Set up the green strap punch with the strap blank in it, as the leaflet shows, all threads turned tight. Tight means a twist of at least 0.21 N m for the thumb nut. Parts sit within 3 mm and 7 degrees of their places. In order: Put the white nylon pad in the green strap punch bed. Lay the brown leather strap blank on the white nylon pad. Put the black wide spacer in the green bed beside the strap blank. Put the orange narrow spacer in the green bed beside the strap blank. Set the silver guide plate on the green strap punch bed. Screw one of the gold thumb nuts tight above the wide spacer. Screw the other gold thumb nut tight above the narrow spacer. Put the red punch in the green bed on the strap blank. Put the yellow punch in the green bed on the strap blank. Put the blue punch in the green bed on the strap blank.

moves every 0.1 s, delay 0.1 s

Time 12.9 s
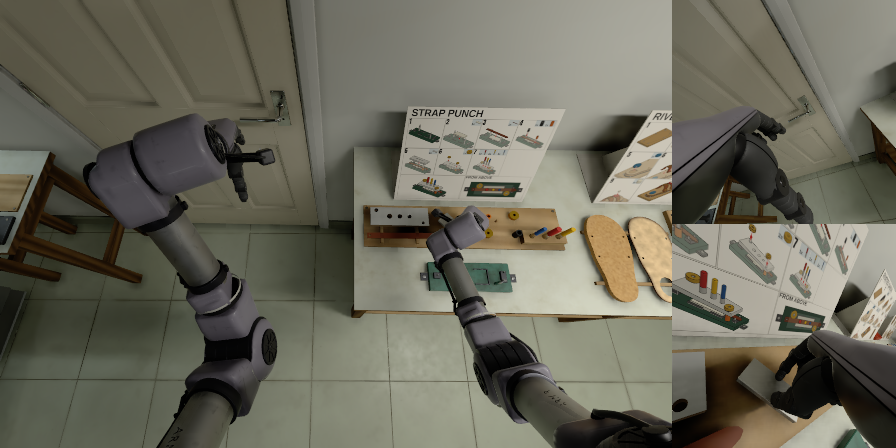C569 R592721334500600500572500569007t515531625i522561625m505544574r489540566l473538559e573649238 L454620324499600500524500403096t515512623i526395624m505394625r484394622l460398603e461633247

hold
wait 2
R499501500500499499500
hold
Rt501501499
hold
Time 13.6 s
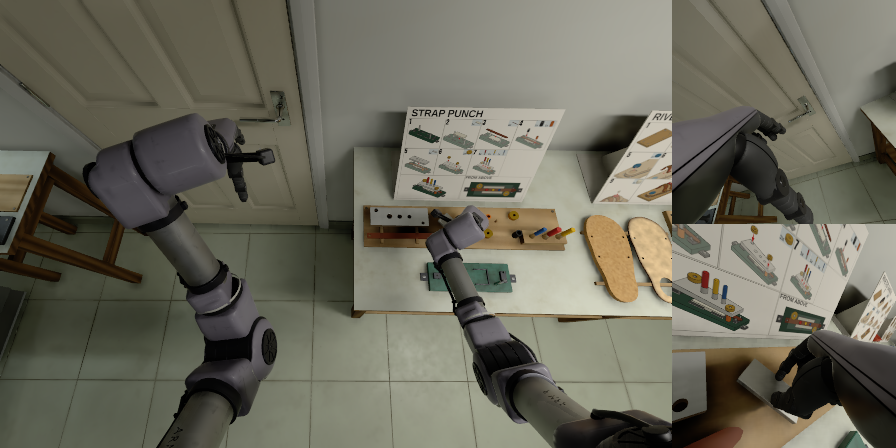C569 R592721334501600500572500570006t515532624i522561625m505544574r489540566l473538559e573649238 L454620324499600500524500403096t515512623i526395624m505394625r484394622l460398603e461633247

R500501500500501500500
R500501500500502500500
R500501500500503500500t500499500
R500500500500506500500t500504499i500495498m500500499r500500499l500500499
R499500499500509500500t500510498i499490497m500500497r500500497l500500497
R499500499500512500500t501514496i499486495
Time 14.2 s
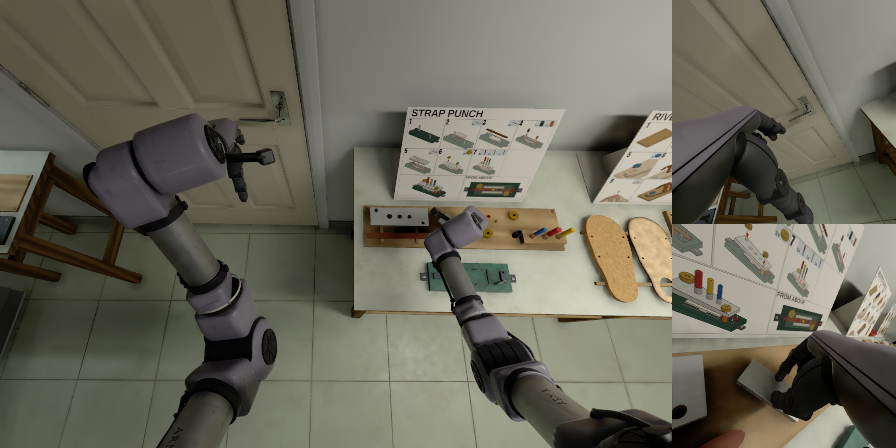C569 R592721334500600500576500565002t516534623i521558624m505544574r489540565l473538559e572649239 L454620324499600500524500403096t515512623i526395624m505394625r484394622l460398603e461633247

R499500500500514500500t501511496m500500497r500500497l500500497
R500500500499515500500t499491502i501510503m500500502r500500503l500500503
R499500500500515500500m500500503l500500503
R500500499500515500500t500491503r500500503
R499500500500515500500
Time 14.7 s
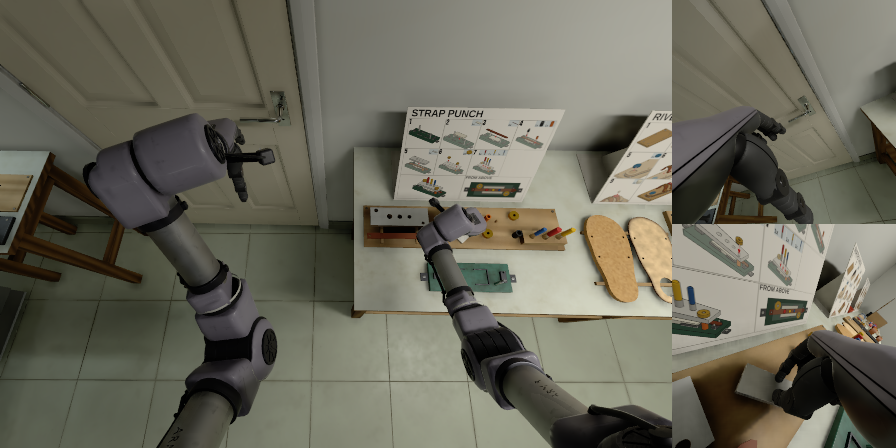C569 R591721333500600500591500541005t515533624i522561625m505544574r489540566l473538559e568648245 L454620324499600500524500403096t515512623i526395624m505394625r484394622l460398603e461633247

R499500500499513500500
R499501500499510500500
R500501499500507500500
R500501499500505500500
R499499499
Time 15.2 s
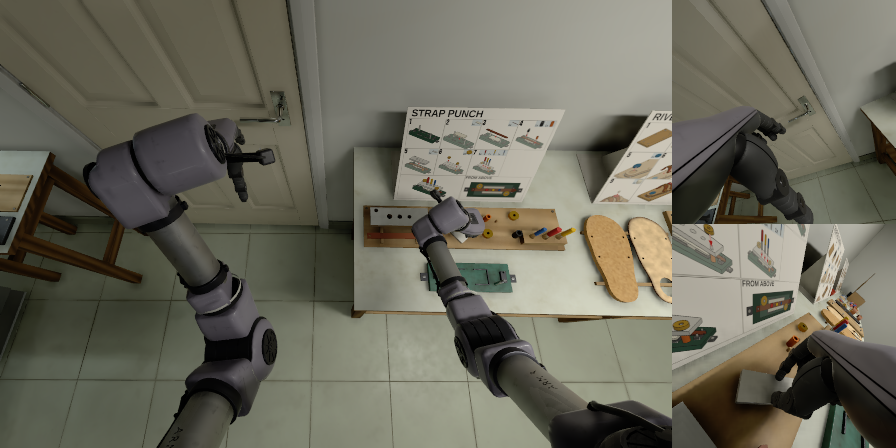C569 R591721333500600500597500525006t515532624i522562625m505544574r489540566l473538559e565647249 L454620324499600500524500403096t515512623i526395624m505394625r484394622l460398603e461633247

R499497500t500499500
R500493500
R501488500
R501480500
R500475500
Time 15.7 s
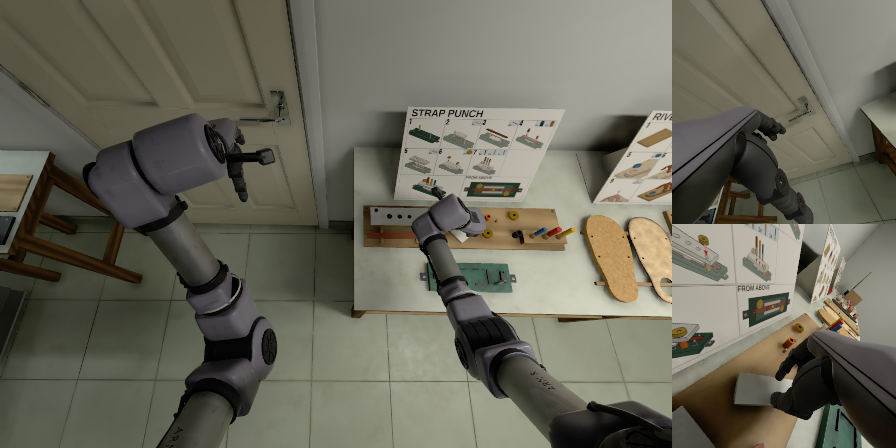C569 R591716333500600500597500524007t515531624i522562625m505544574r489540566l473538559e566648248 L454620324499600500524500403096t515512623i526395624m505394625r484394622l460398603e461633247

R500481501
hold
hold
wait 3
R499500500
hold
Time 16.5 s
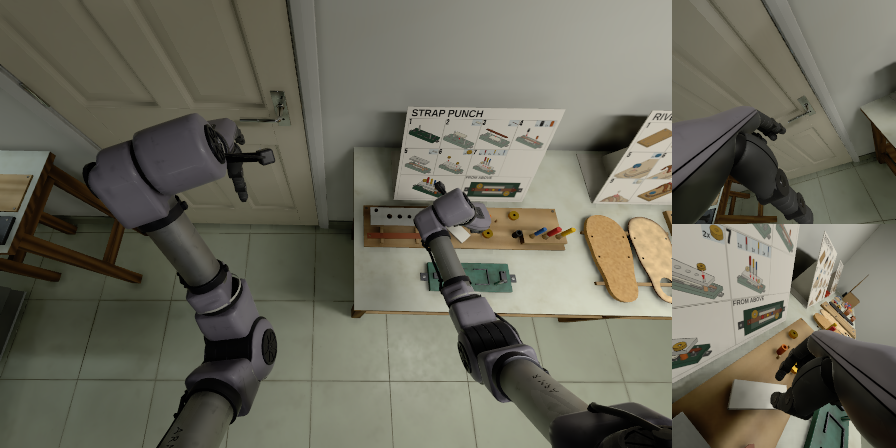C569 R591711333500600500597500524007t515531624i522562625m505544574r489540566l473538559e567648247 L454620324499600500524500403096t515512623i526395624m505394625r484394622l460398603e461633247

hold
hold
R500500500500495500500t500496500i501504500
R500501501499489499500t500493500i501508500
R500501501499486499500t500490500i501510500
R500500502499487500500t500489500i501511500
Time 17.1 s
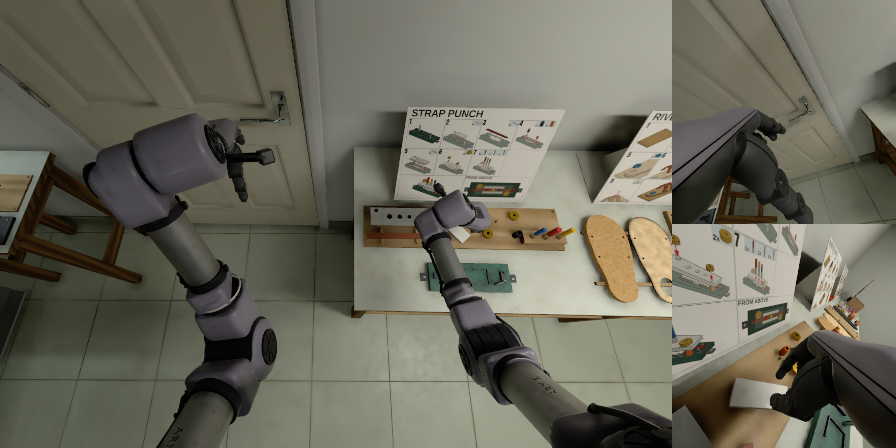C569 R591712333501600499595500532012t515527624i522565625m505544574r489540566l473538559e567648245 L454620324499600500524500403096t515512623i526395624m505394625r484394622l460398603e461633247

R500500501499487500500
R500501501500487500500t500495500
R500500501500492500500
R501500500
hold
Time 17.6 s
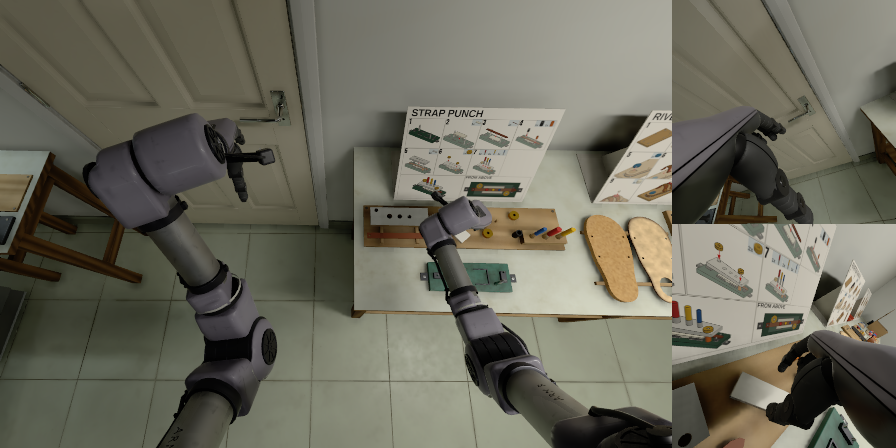C569 R591712334501600498586500551029t515516624i523576625m505544574r489540566l473538559e570649242 L454620324499600500524500403096t515512623i526395624m505394625r484394622l460398603e461633247

hold
hold
hold
R500507500t500497500i500503500
R501514499501499501500i500504500
R501519499501499502500t500497500
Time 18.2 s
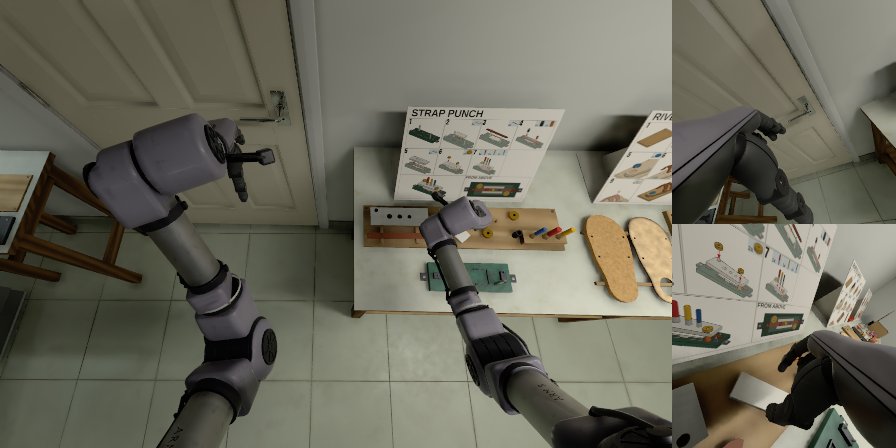C569 R591714334501600498586500551031t515515624i523578625m505544574r489540566l473538559e570649242 L454620324499600500524500403096t515512623i526395624m505394625r484394622l460398603e461633247

R501519499
R500516500501500501500
R500512500
R501506499
R500502500
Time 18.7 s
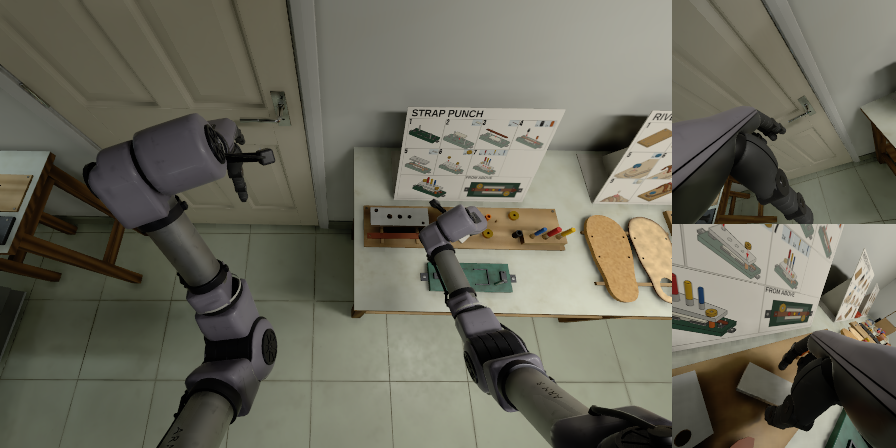C569 R591721334499600499586501552034t515513624i523580625m505544574r489540566l473538559e570649243 L454620324499600500524500403096t515512623i526395624m505394625r484394622l460398603e461633247

hold
hold
hold
R500501500
R500503500
R500504500
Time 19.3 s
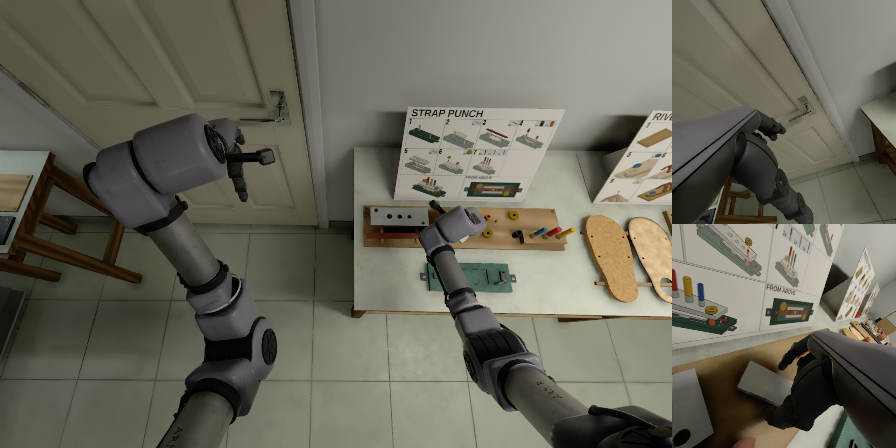C569 R591722334499600499586501552034t515513624i523580625m505544574r489540566l473538559e569649243 L454620324499600500524500403096t515512623i526395624m505394625r484394622l460398603e461633247

R501503500
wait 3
Rt500503500i500498500
Rt500506500i499495500
hold
Rt500504500i500496500
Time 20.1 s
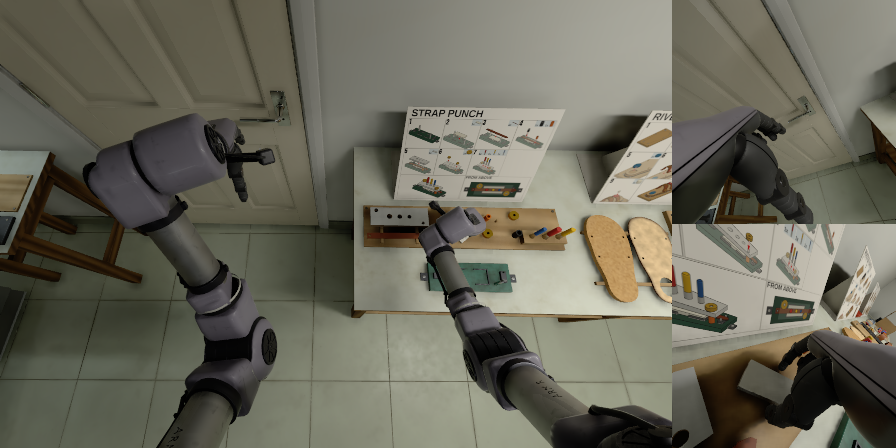C569 R592723334499600499586501552029t515517624i523577625m505544574r489540566l473538559e569649243 L454620324499600500524500403096t515512623i526395624m505394625r484394622l460398603e461633247

Rt500504500i500496500
Ri500496500
Rt500504500i500496500
Rt500501500i500500501
Rt501505499i500496499m500500499r500500499
Rt501509498i500492498m500500497r500500497l500500498
R500499500t501511498i499489498
R500492497500497500500i499490498m500500497r500500497l500500497
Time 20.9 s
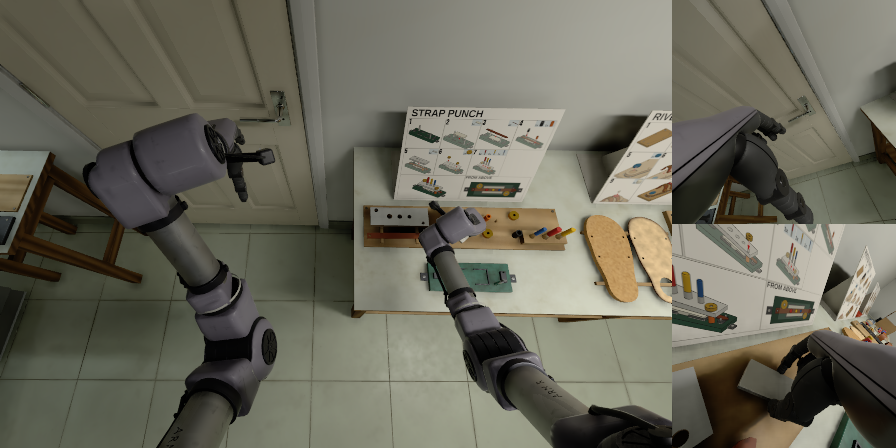C569 R591723334499600499586501552021t515522624i523572625m505544572r489540564l473538558e569649243 L454620324499600500524500403096t515512623i526395624m505394625r484394622l460398603e461633247

R501484493501494499500t501511498i499489498m500500497r500500497
R503480484501489498500t501512498m500500497l500500498
R504481477502485498500t502512498m500500497r500500497l500500498
R504483472502483498500m500500497l500500498
R505485472502483498500m500500497r500501497l500501498
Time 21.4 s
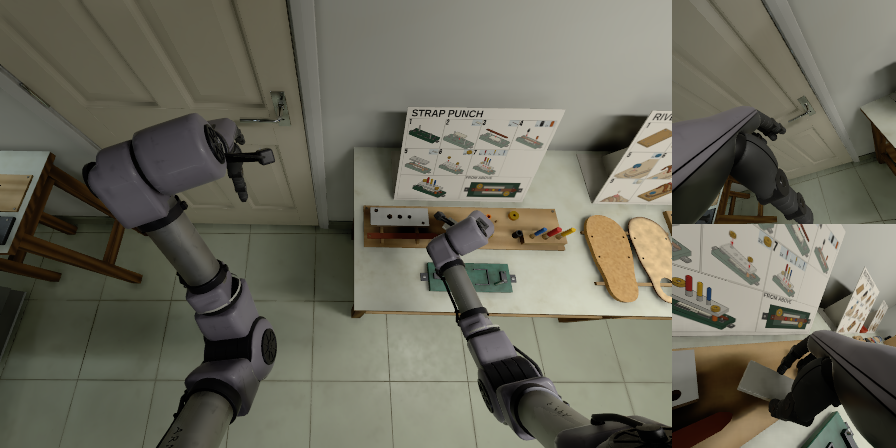C569 R593715326502600502575498566021t514522624i523571626m505544567r489540560l473538555e575650231 L454620324499600500524500403096t515512623i526395624m505394625r484394622l460398603e461633247

R505487471503483498500
R506489470503483498500i499489497m500500497r500501498l500501498
R505492468502484498500
R505493469502483498500
R506497468502483498500m500501499r500501499l500501499
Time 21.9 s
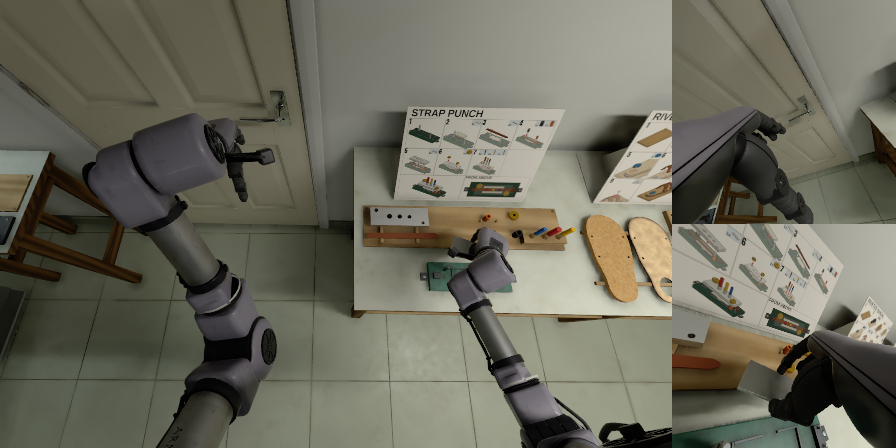C569 R596709310505600507549491587021t514522624i523571625m505544563r488541557l473539552e591645205 L454620324499600500524500403096t515512623i526395624m505394625r484394622l460398603e461633248

R506501469503483498500
R505510471503484498500
R504517476502484498500
R503520485502486499500
R502518493502489499500
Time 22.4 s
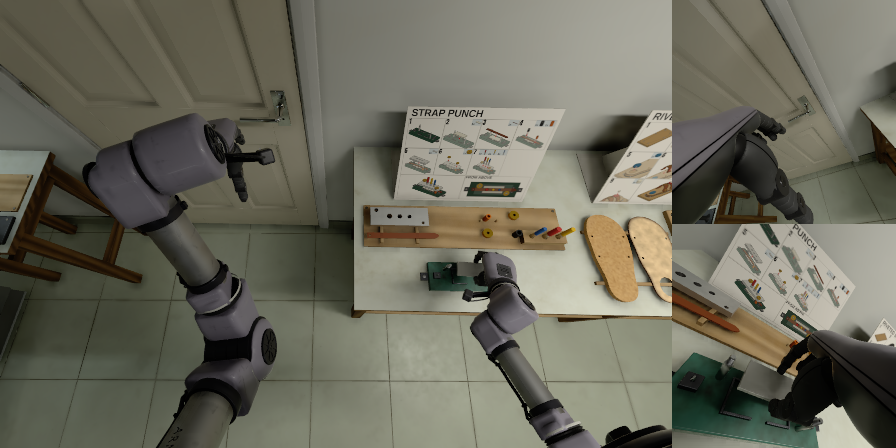C569 R598713297506599512524486596021t514522624i523571625m505545563r488542556l472540551e599638194 L454620324499600500524500403096t515512623i526395624m505394625r484394622l460398603e461633248

R501512497501494500500
hold
hold
R500500500
hold
R499504500499501501500
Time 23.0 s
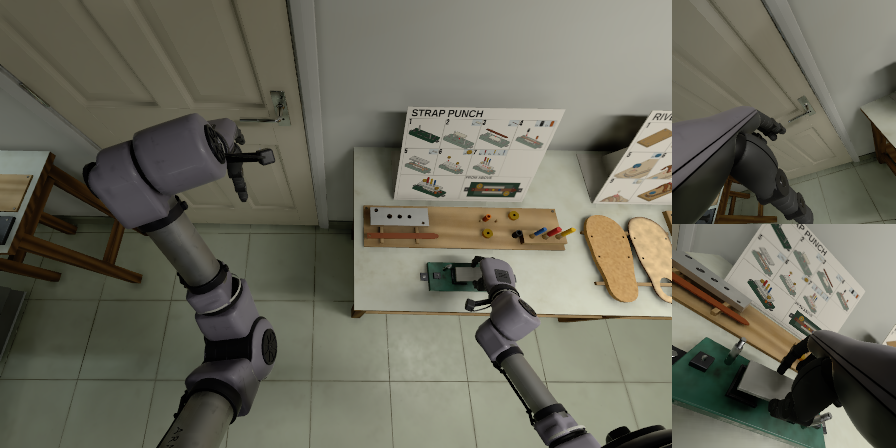C569 R598717296506599514517485597021t514522624i523571625m505545563r488542556l472540551e600638193 L454620324499600500524500403096t515512623i526395624m505394625r484394622l460398603e461633247

R499508500499502501500
R498508499500502502500
R498505498500501503500
R499502498499500504500
R500502499498500504500
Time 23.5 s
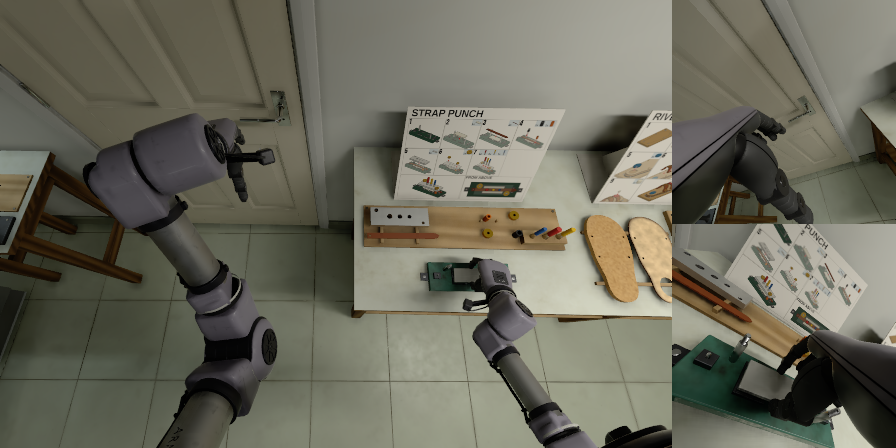C569 R597720296503599513519486597021t514522624i523571625m505545563r488542556l472540551e598639194 L454620324499600500524500403096t515512623i526395624m505394625r484394622l460398603e461633247

R501502501495500502500
R500502502492500501500
R500502503491500500500
R501502503492500500500
hold
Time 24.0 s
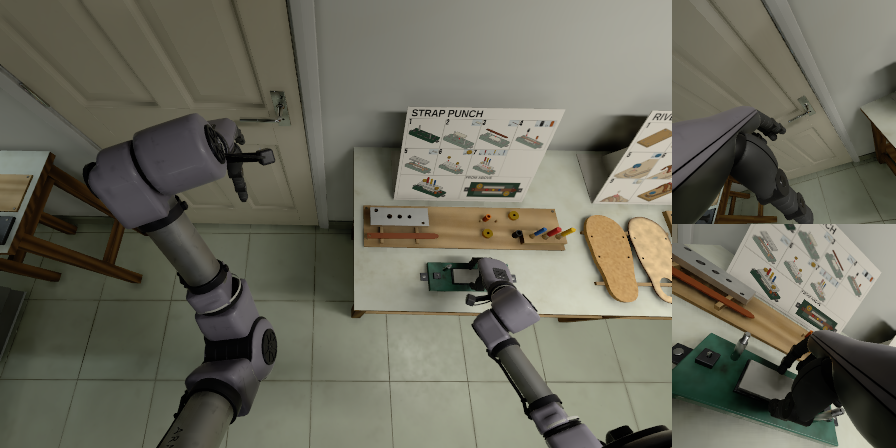C569 R598721296499600502520498598021t514522624i523571625m505545563r488542556l472540551e599640197 L454620324499600500524500403096t515512623i526395624m505394625r484394622l460398603e461633247

Rt504512498i499489498r500501500l500501499
R500501500
hold
Rt502509498i499492498
Rt501503500i500497500
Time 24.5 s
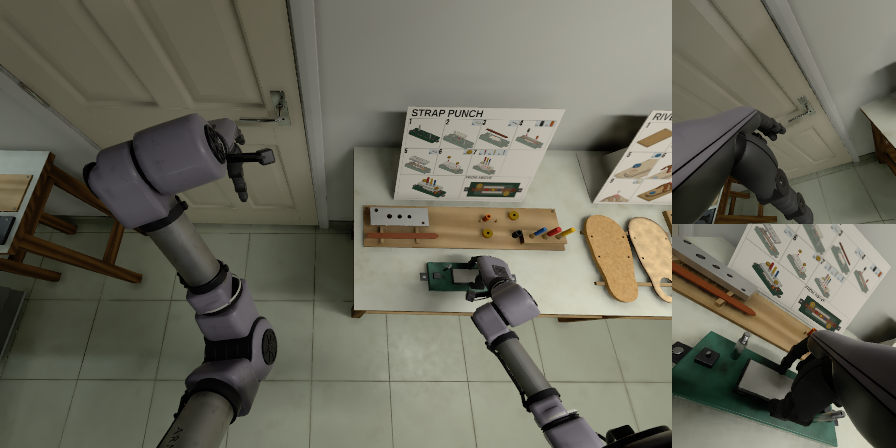C569 R598721296499600500519500598022t515521624i523572625m505545563r488543556l472541550e599640198 L454620324499600500524500403096t515512623i526395624m505394625r484394622l460398603e461633247

Rt500499500i500501500
hold
Rt500499500i500501500
Ri500501500
Rt500497500i500503500
Rt500493500i500506500m500499503r500498503l500499503
Ri500506500m500499506r500498506l501497505
Rr500497507l501498506
Rm500500506r500499505l500499505
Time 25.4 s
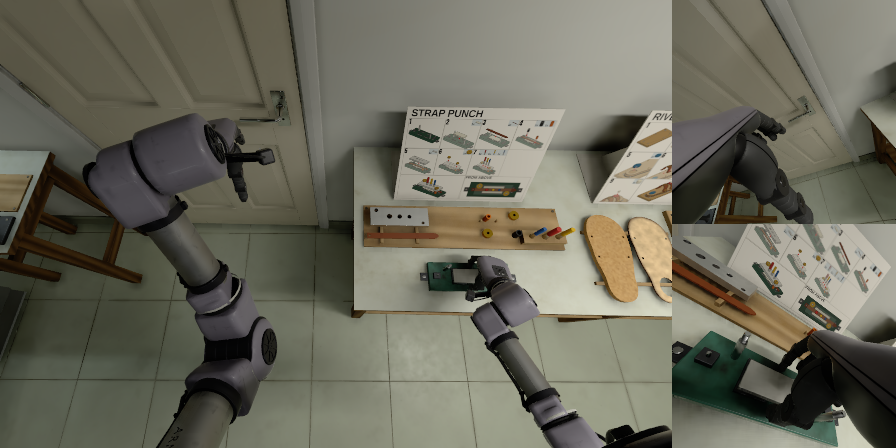C569 R598721296499600500520500598032t515514625i523578626m505544565r488541559l473539553e599640198 L454620324499600500524500403096t515512623i526395624m505394625r484394622l460398603e461633247

Rm500500506r500499504l500500504
hold
Rm500500503
R500498500r500500501
R500492500
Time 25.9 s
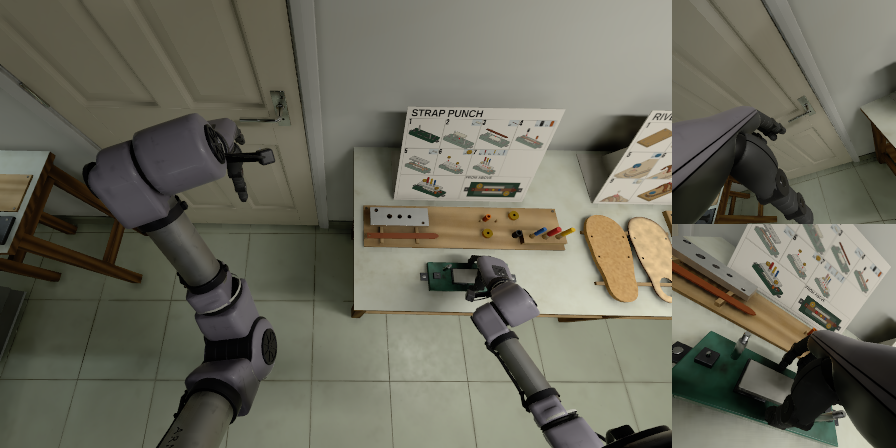C569 R598721296499600500520500598034t514513625i523580626m505543574r489540565l473538559e599640198 L454620324499600500524500403096t515512623i526395624m505394625r484394622l460398603e461633247

R500485500
R500479500
R500477500
R500479500500500499500
R500483500
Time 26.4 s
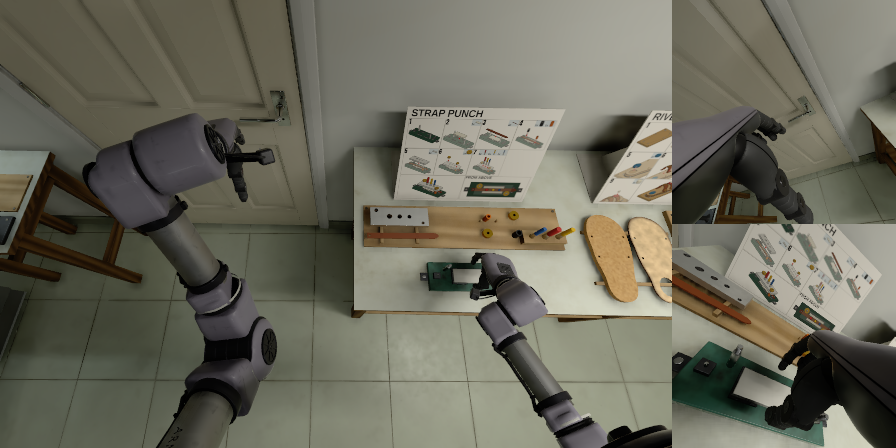C569 R598713296499600500520500598034t514513625i523580626m505543574r489540566l473538559e604636196 L454620324499600500524500403096t515512623i526395624m505394625r484394622l460398603e461633247

R500491500
hold
hold
hold
Rt500497500i500504501m500500504
Rt500490501i501512501m500505522
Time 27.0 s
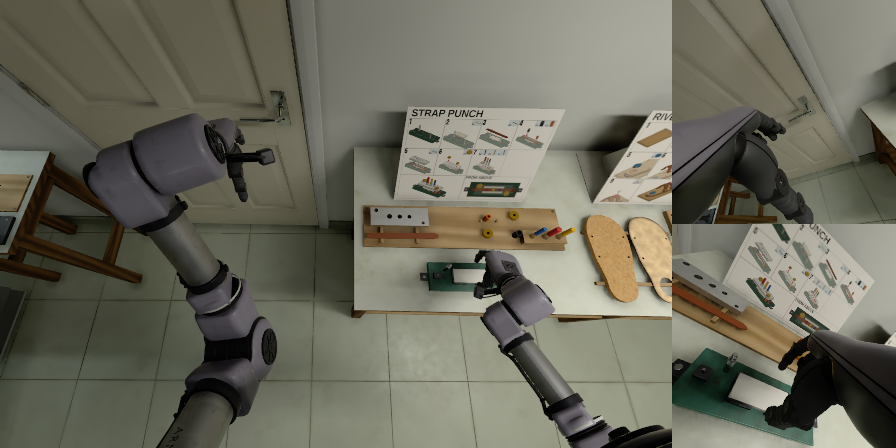C569 R598709296500600500520500598034t514513625i523580626m505543574r489540566l473538559e606634196 L454620324499600500524500403096t515512623i526395624m505394625r484394622l460398603e461633247

Rt500482500i502517500m500528543
Rt501480499i502520498m500552544
Rt501485498m500555526
Ri501507498m500537507
Rm500516500
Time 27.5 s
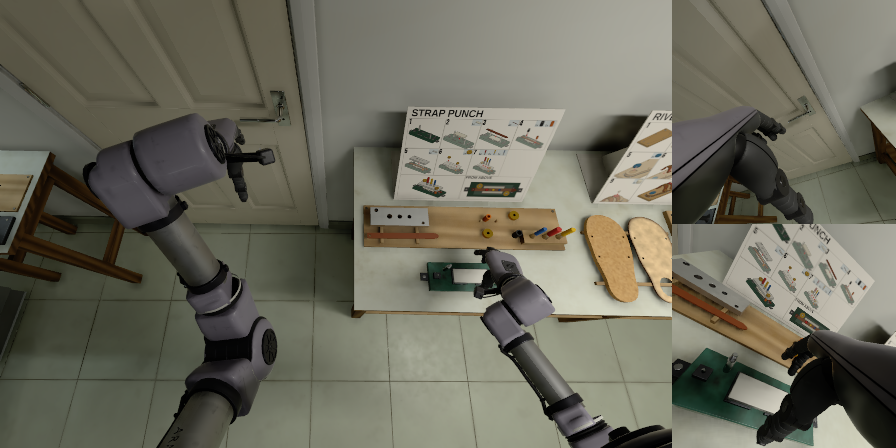C569 R598709296500600500520500598092t515491624i526604625m505590625r489540566l473538559e606634196 L454620324499600500524500403096t515512623i526395624m505394625r484394622l460398603e461633247

hold
hold
hold
R493495504500499500500t500507502i500501500m500499500
R485491510500498500500t500510502i500498500m500495500
R474492518501497500500t500512501i499494500m500492500
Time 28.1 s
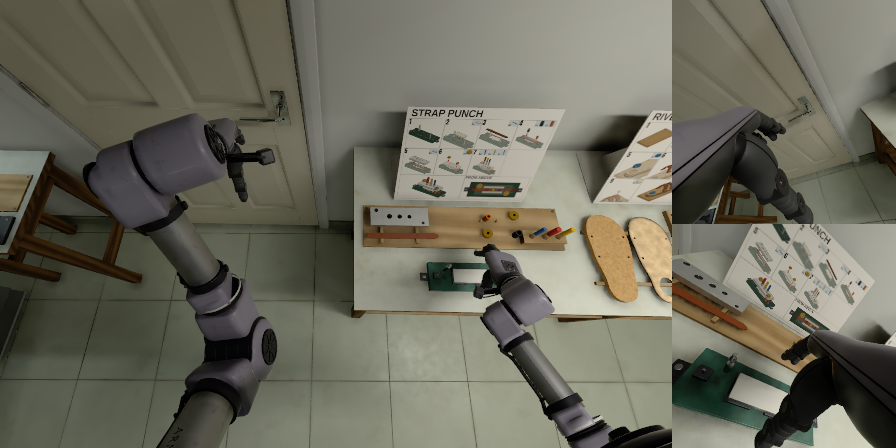C569 R597708296500600500519500598096t515489623i525601626m505606626r489540566l473538559e606635196 L454620324499600500524500403096t515512623i526395624m505394625r484394622l460398603e461633247

R466497523501496500500t500512500i499491500m500490500
R460501526501495500500t500510500i499491500m500489500
R458502528501495500500t500509500i499491500m500489500
R458503528502495500500t500506500i499491500m500489500
R456505529502495500500t500505500i499491500m500489500
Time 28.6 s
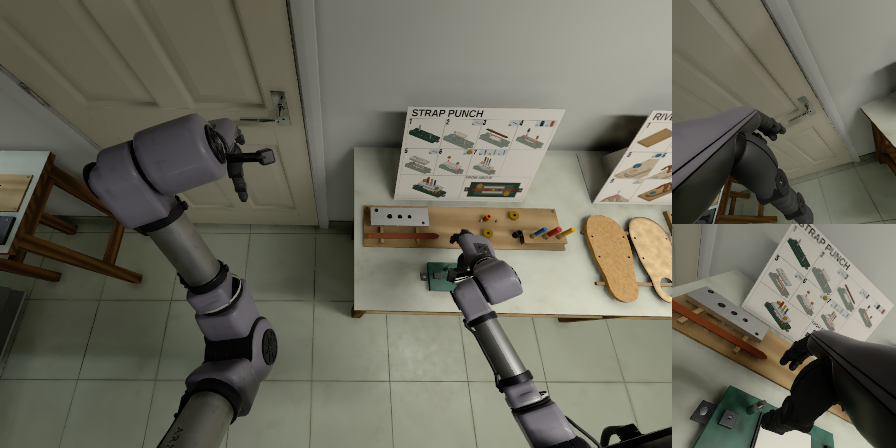C569 R580707308500600502512498599068t515507625i524589626m505591625r489540566l473538559e587646203 L454620324499600500524500403096t515512623i526395624m505394625r484394622l460398603e461633247

R457506528501495500500t500504500i499492500m500495500
R458506528501496500500i500497500m500495500
R463506524502496500500t499503500i500497500m500496500
R469506520502496500500t499503500
R475505516501497500500t500503499i500496499m500498499r500500499
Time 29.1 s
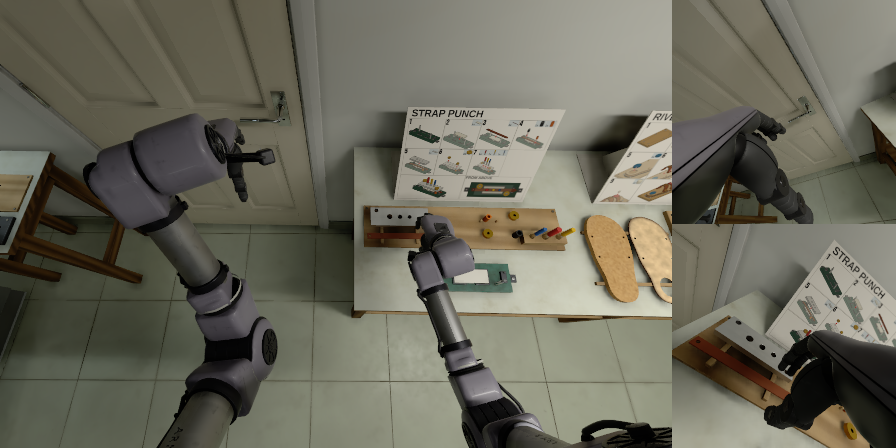C569 R556710323500600505503495600050t515514625i523579626m505579626r489540566l473538559e561652218 L454620324499600500524500403096t515512623i526395624m505394625r484394622l460398603e461633247

R482503512t500500499i500500499r500501500
R490502506500499500500t500501500
R497501502r500500501
hold
Rm500500501
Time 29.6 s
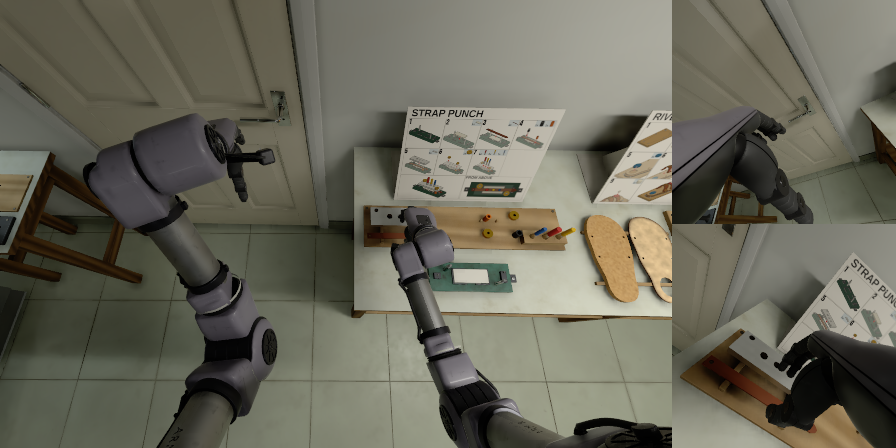C569 R550712328500600505501495600047t515516624i523578625m505578625r489540566l473538559e557652221 L454620324499600500524500403096t515512623i526395624m505394625r484394622l460398603e461633247

Rt500502500i500499500m500499501
R500504499t500505500i500495500m500496500
R501507499t500508500i499492500m500492500
R501509499i499490500
R501509499i500496500m500495500
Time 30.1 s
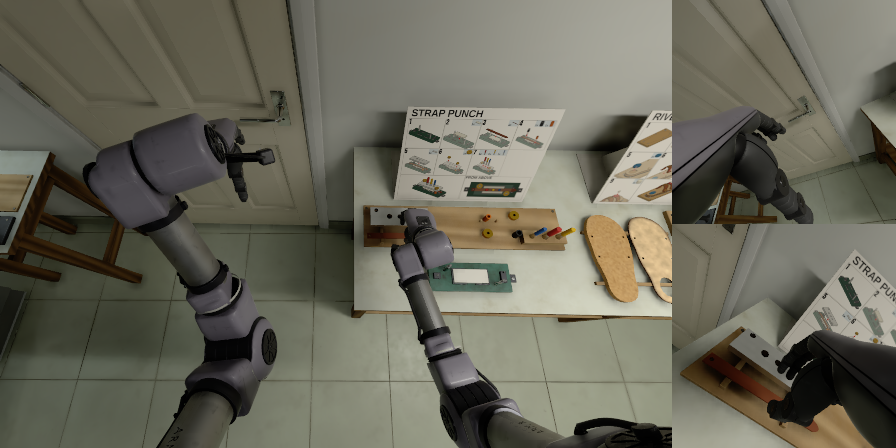C569 R550714327500600505501495600033t515523625i523570625m505571625r489540567l473538559e557652221 L454620324499600500524500403096t515512623i526395624m505394625r484394622l460398603e461633247

R500509499t500504500i500496500m500495500
R500508499t500500499i500500501m500499500
R500507500t500505499i500497500m500498499r500500498
R500507500t500501500i500499500m500499500r500500499
R500507500i500498499m500499500
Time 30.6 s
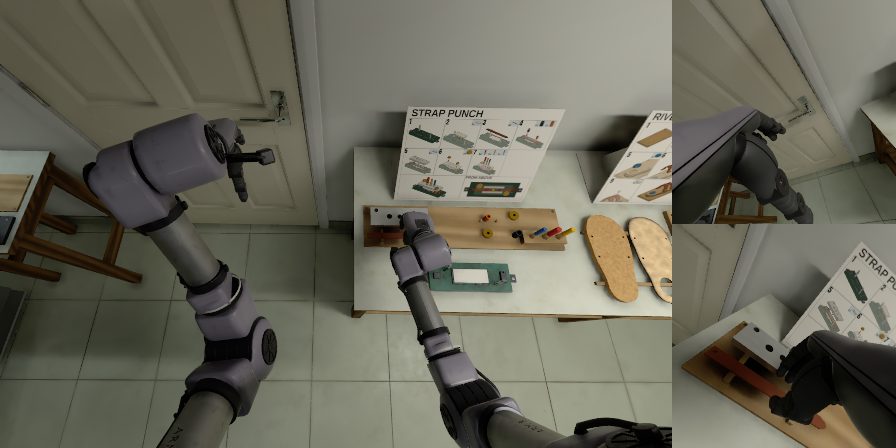C569 R550718327500600505501495600025t515527624i522567626m505567625r489540565l473538559e557652222 L454620324499600500524500403096t515512623i526395624m505394625r484394622l460398603e461633247

R500507499t500504499i500496499m500497499r500500499l500500499
R500506497t500499500i500499500m500499500r500500501l500500501
R500505495t500504500i500499500m500499500r500500501l500499500
R500504494t501507499i500497500m500497500r500500498l500500498
R500502495t500499500i500502500m500501500r500500501l500499500
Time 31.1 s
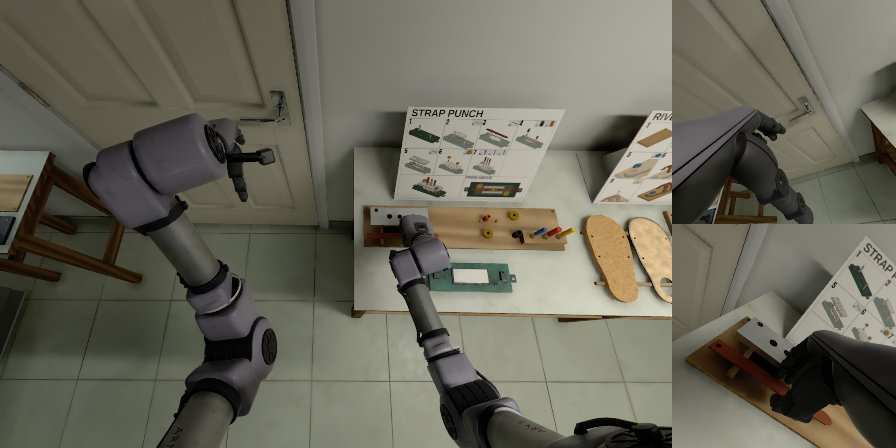C569 R550721325500600505501495600018t515531624i522564625m505565625r489540565l473537559e557652221 L454620324499600500524500403096t515512623i526395624m505394625r484394622l460398603e461633247

R500500496r500500501l500500501
R500500495
R500500496t500498501
R500499498
R500497501
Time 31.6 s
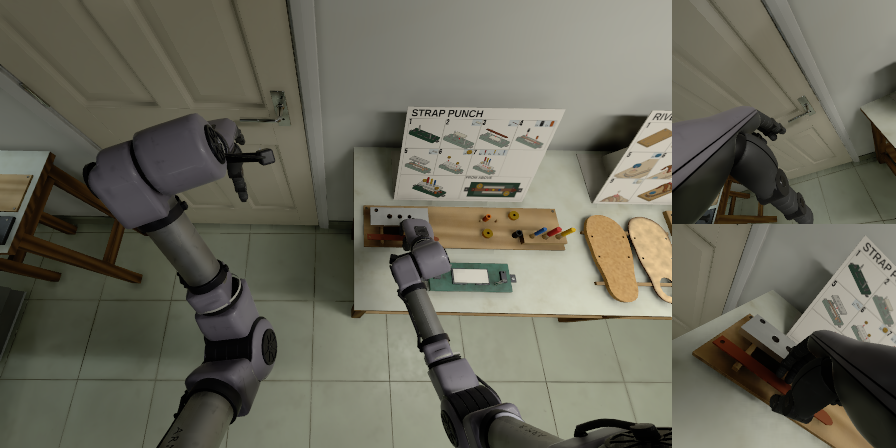C569 R550721323500600505501495600024t515527624i522566625m505566625r489540566l473537560e557652219 L454620324499600500524500403096t515512623i526395624m505394625r484394622l460398603e461633247

R500496502
hold
hold
hold
R500500503
R499500505
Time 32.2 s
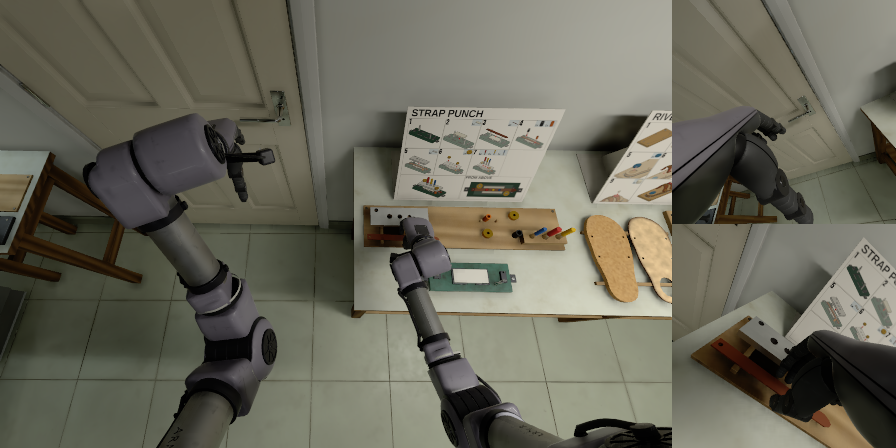C569 R550720324500600505501495600024t515527625i522566625m505566625r489540566l473537560e557652220 L454620324499600500524500403096t515512623i526395624m505394625r484394622l460398603e461633247

R499503504
R500506500
R500507497
R500506496
R500504497
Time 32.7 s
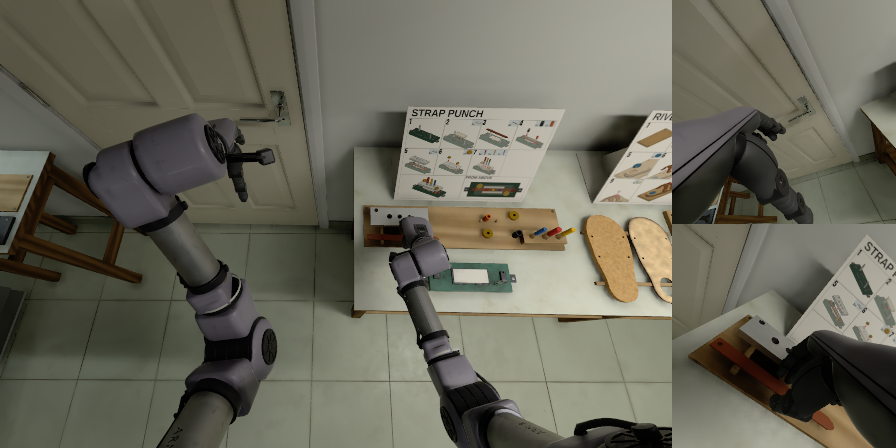C569 R550722325500600505501495600024t515527625i522566625m505566625r489540566l473537560e557652221 L454620324499600500524500403096t515512623i526395624m505394625r484394622l460398603e461633247

hold
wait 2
Rt500503500m500499501
Rt500506500i500496501m500496501
Rt500506500i500496500m500495500
Rt500505500i500495500m500494500
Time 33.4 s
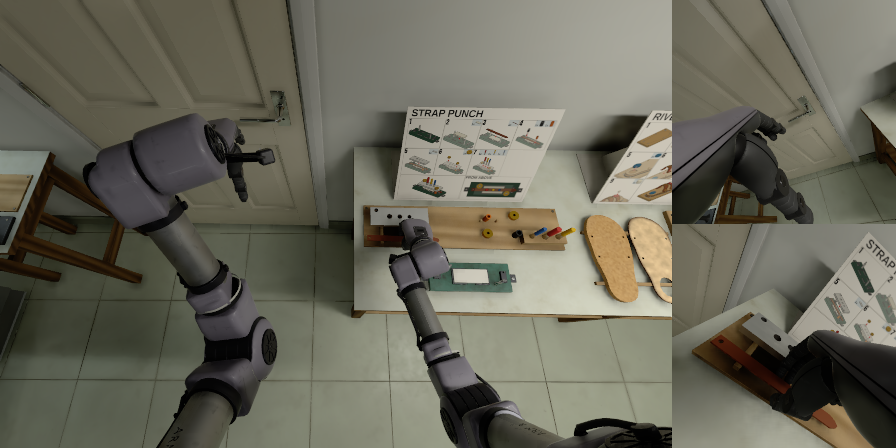C569 R550723324500600505501495600021t515530625i522566625m505565626r489540566l473537560e557652220 L454620324499600500524500403096t515512623i526395624m505394625r484394622l460398603e461633247

Rt500501500i499494500m500497500
Rt500504499i500498500m500499499
Rt501509497i500497499m500497498r500500498l500500498
Rt501510497r500500497
R500499500t501510497i500496498m500495498r500500497l500500497
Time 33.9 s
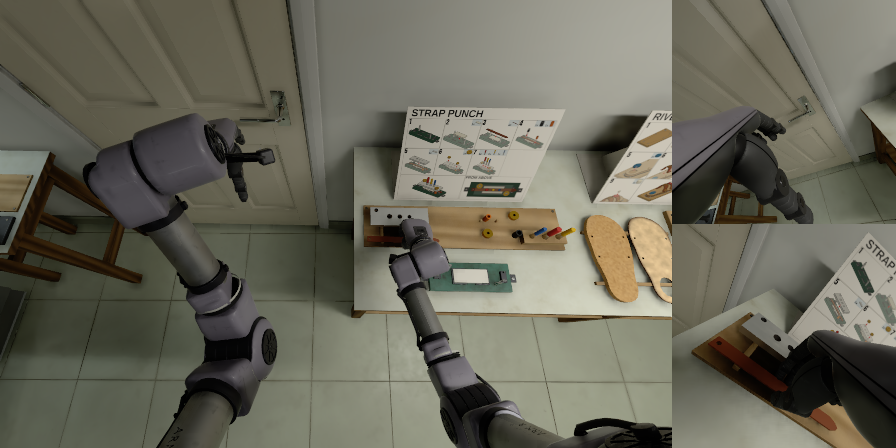C569 R550723324500600505501495600014t515533625i522562626m505562625r489540565l473538558e557652220 L454620324499600500524500403096t515512623i526395624m505394625r484394622l460398603e461633247

R500490500t501508498i500495498r500500497
R500478499r500500497l500500498
R502465497r500500497l500500498
R505458495
R510453491500500499500r500501497l500501498
